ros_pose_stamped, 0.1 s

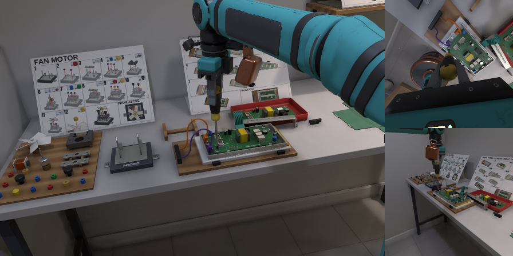R 560 274 216, 1 3 -100, 92 -39 0, 31. Camera -210 266 566, 86 9 -50, 5 -100 -8
pose: {position: {x: 0.5603, y: 0.2735, z: 0.2165}, orientation: {x: -0.833, y: -0.553, z: -0.011, w: 0.008}}
gripper: {position: 0.0309}

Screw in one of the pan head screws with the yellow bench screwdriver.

pose: {position: {x: 0.5613, y: 0.2734, z: 0.2220}, orientation: {x: -0.744, y: -0.668, z: -0.009, w: 0.010}}
gripper: {position: 0.0001}
